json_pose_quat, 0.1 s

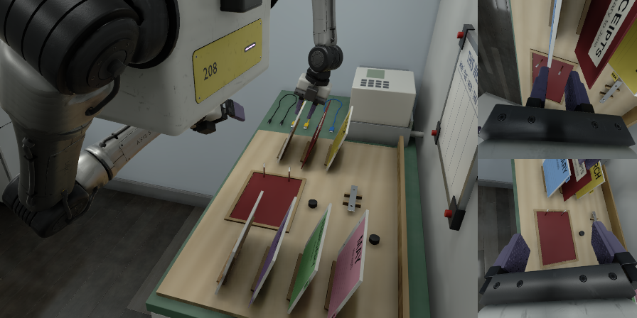R -92 275 285, 20 81 -55, 88 10 47, 94. L 29 558 214, -27 -4 -96, 95 15 -28, 28. Base. Camera 364 -507 721, -40 75 -52, 89 46 -2
{"right": {"position": [-0.092, 0.275, 0.285], "rotation": [0.169, -0.503, -0.722, -0.443], "gripper": 0.094}, "left": {"position": [0.029, 0.558, 0.214], "rotation": [0.092, -0.645, -0.752, 0.105], "gripper": 0.028}, "base": [0.000, 0.000, 0.000]}

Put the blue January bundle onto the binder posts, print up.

{"left": {"position": [0.013, 0.574, 0.209], "rotation": [0.102, -0.643, -0.750, 0.117]}}
